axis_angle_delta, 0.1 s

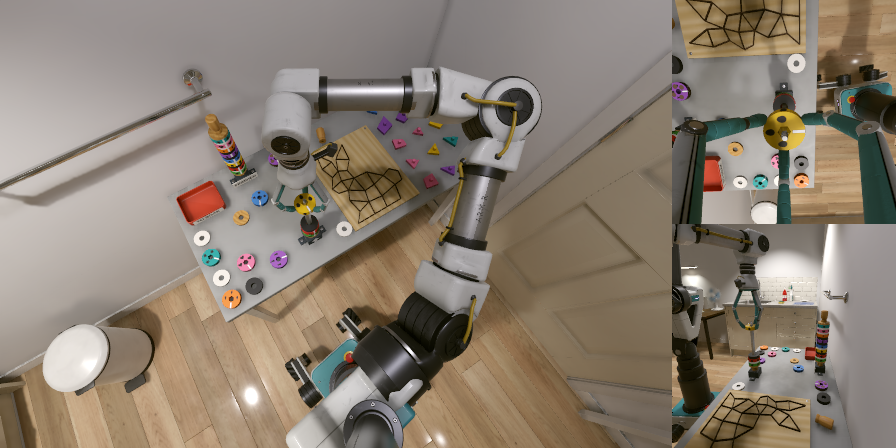R 465 -195 1010, 0 0 -100, -76 65 0, 49, tips 0 -31 199, 27 16 199, -27 15 199. Camera 161 -43 1721, 27 -23 -93, -64 -77 0

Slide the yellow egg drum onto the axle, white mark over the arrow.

position: 0.0 0.0 -4.7; rotation: 0.97 0.23 -0.09 0.1; gripper: 3.4; thumb: 0.0 0.9 -0.2; index: -1.2 -0.7 -0.3; middle: 1.2 -0.7 -0.3
